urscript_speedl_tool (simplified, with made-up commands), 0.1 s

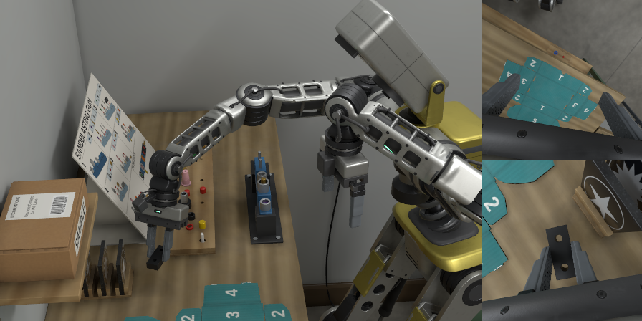R -222 1176 1424, -13 93 -35, -94 0 35, 27. L 162 889 1214, 0 100 0, 32 0 -95, 110. Camera 1244, -2 55 84, 100 3 0

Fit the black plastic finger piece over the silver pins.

right: speedl(in_tool([-0.150, -0.046, -0.136, 0.06, -0.09, -0.13]), a=5)
right: rq_move(201)
left: speedl(in_tool([0.000, 0.000, 0.000, 0.00, 0.00, 0.00]), a=5)
left: rq_move(0)
